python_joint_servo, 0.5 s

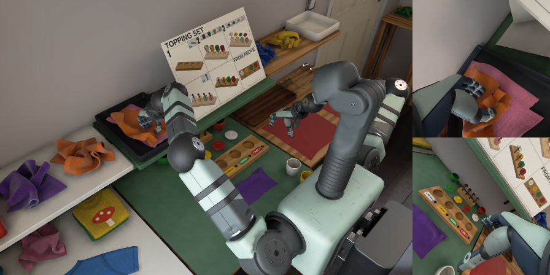R joints 158 75 42 140 73 8 -29, 400 -303 279, 0 0 -100, 100 -1 0, 81, tips 13 -11 103, 18 87 105, 3 90 106, -10 91 103. L joints 125 7 56 57 60 -16 -36, 662 102 370, -1 1 -100, -100 1 1, 37, tips 12 -15 105, 18 -65 105, 3 -64 106, -11 -65 102. Torso joints 770. Base. Camera -126 573 1165, 54 -49 -69, -68 -73 -1
right.servo_j([2.766, 1.306, 0.727, 2.439, 1.267, 0.143, -0.509])
right.gripper.move(0.081)
right.move_thumb(0.013, -0.011, 0.103)
right.move_index(0.018, 0.087, 0.105)
right.move_middle(0.003, 0.090, 0.106)
right.move_ring(-0.010, 0.091, 0.103)
left.servo_j([2.184, 0.127, 0.980, 1.000, 1.039, -0.281, -0.622])
left.gripper.move(0.037)
left.move_thumb(0.012, -0.015, 0.105)
left.move_index(0.018, -0.065, 0.105)
left.move_middle(0.003, -0.064, 0.106)
left.move_ring(-0.011, -0.065, 0.102)
torso.move(0.770)
base.move(0.000, 0.000, 0.000)

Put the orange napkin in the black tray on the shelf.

right.servo_j([2.765, 1.305, 0.728, 2.438, 1.267, 0.143, -0.509])
right.gripper.move(0.080)
right.move_thumb(0.013, -0.010, 0.104)
right.move_index(0.018, 0.089, 0.105)
right.move_middle(0.003, 0.089, 0.105)
left.servo_j([2.186, 0.134, 0.984, 1.016, 1.040, -0.273, -0.616])
left.gripper.move(0.051)
left.move_thumb(0.013, -0.007, 0.104)
left.move_index(0.018, -0.070, 0.105)
left.move_middle(0.003, -0.068, 0.105)
left.move_ring(-0.011, -0.069, 0.102)
